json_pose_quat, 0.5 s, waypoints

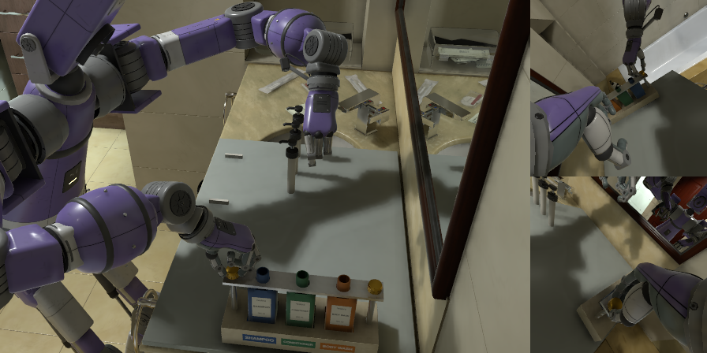R 469 -64 178, -1 -2 -100, 74 67 -2, 18, tips 15 30 124, 24 64 126, 6 63 125, -10 42 57. L 519 204 277, 0 1 -100, -35 94 1, 32, tips 16 -15 109, 16 -79 109, 6 -44 74, -10 -40 66. Base. Camera 826 -669 921, -34 72 -60, 90 43 0
{"right": {"position": [0.469, -0.064, 0.178], "rotation": [0.000, 0.406, 0.914, -0.009], "gripper": 0.018, "thumb": [0.015, 0.030, 0.124], "index": [0.024, 0.064, 0.126], "middle": [0.006, 0.063, 0.125], "ring": [-0.010, 0.042, 0.057]}, "left": {"position": [0.519, 0.204, 0.277], "rotation": [0.002, 0.176, -0.984, -0.003], "gripper": 0.032, "thumb": [0.016, -0.015, 0.109], "index": [0.016, -0.079, 0.109], "middle": [0.006, -0.044, 0.074], "ring": [-0.010, -0.040, 0.066]}, "base": [0.000, 0.000, 0.000]}

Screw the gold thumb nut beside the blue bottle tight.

{"right": {"position": [0.470, -0.064, 0.179], "rotation": [0.002, 0.711, 0.703, -0.003], "gripper": 0.004, "thumb": [0.017, 0.041, 0.121], "index": [0.023, 0.056, 0.124], "middle": [0.006, 0.059, 0.123], "ring": [-0.010, 0.043, 0.056]}, "left": {"rotation": [0.002, 0.168, -0.986, -0.001], "index": [0.015, -0.079, 0.109], "ring": [-0.010, -0.040, 0.065]}}
